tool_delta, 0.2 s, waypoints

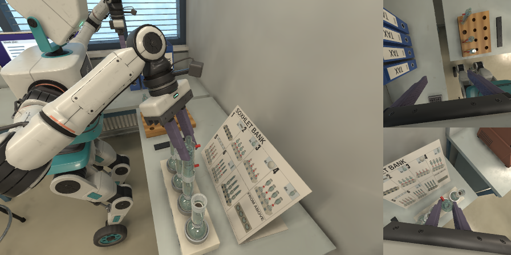R -1 336 317, 32 93 -16, -45 0 -89, 32. L -368 319 1041, 0 100 0, 32 0 -95, 128. Base. Camera 672, 1 63 77, 100 -2 0

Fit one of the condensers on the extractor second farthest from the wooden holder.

R500500501500500500524 L500500500 B499500500
